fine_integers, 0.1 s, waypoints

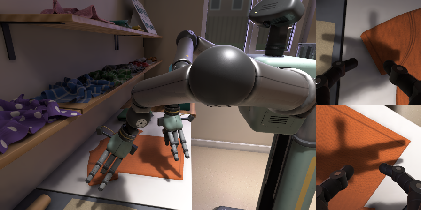R 418 112 861, 0 0 -100, -52 85 0, 36, tips 0 -31 145, 23 99 132, 0 24 146, -23 101 130. L 626 267 846, 50 0 -86, 0 -100 0, 37, tips 0 31 145, 23 -102 129, 0 -23 146, -23 -102 129. Base. Camera 364 789 1268, 15 -93 -32, -99 -17 2
41762,11152,86088,-8479,30244,-9,3647,0,-3065,14467,2303,9941,13206,0,2352,14602,-2303,10113,13047,62613,26689,84586,-30312,-57,-8170,3711,0,3143,14469,2303,-10242,12940,0,-2338,14632,-2303,-10242,12940,0,0,0

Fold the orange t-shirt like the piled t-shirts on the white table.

40619,12607,85104,-8204,30322,-6,3794,0,-2877,14465,2303,10350,12799,0,2604,14649,-2303,10311,12945,63788,26134,83662,-30438,-43,-7714,3681,0,2811,14437,2303,-10323,12936,0,-2602,14693,-2303,-10323,12936,8,-18,0
